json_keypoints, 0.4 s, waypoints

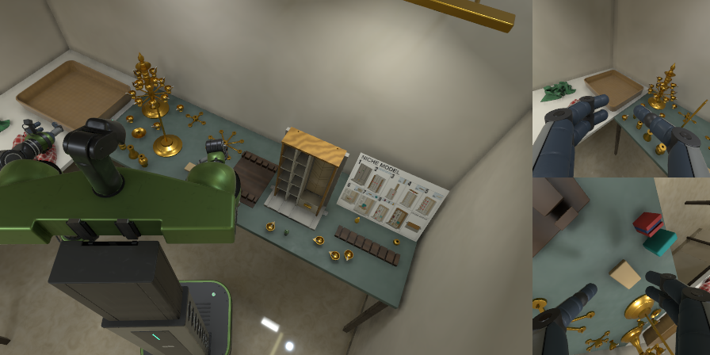R 616 -122 897, 12 49 -86, -46 80 39, 66, tips 0 -42 146, 12 41 147, -12 41 147. L 501 436 1296, 90 25 -35, 26 -96 0, 34, tips 0 26 145, 12 -25 147, -12 -25 146. Base. Camera -377 -296 2276, 56 -7 -83, -3 -100 6
{"right": {"points": [601.4, -180.7, 1000.5, 635.3, -155.8, 880.2, 595.9, -87.3, 913.9], "thumb": [0.0, -42.2, 145.6], "index": [11.5, 41.0, 146.6], "middle": [-11.5, 40.8, 146.7]}, "left": {"points": [392.3, 406.4, 1337.8, 507.9, 410.3, 1296.2, 493.8, 462.1, 1296.5], "thumb": [0.0, 25.6, 145.2], "index": [11.5, -25.1, 146.8], "middle": [-11.5, -25.2, 146.5]}, "base": [0.0, 0.0, 0.000]}

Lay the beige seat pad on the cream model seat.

{"right": {"points": [638.3, -82.6, 1011.4, 676.0, -93.2, 890.0, 609.8, -37.1, 895.6], "thumb": [0.0, -41.2, 145.8], "index": [11.5, 41.8, 146.6], "middle": [-11.5, 41.5, 146.7]}, "left": {"points": [392.2, 407.1, 1338.6, 507.6, 410.3, 1296.0, 493.9, 462.1, 1296.8], "thumb": [0.0, 25.7, 145.1], "index": [11.5, -25.2, 146.7], "middle": [-11.5, -25.3, 146.4]}, "base": [0.4, -0.1, 0.000]}
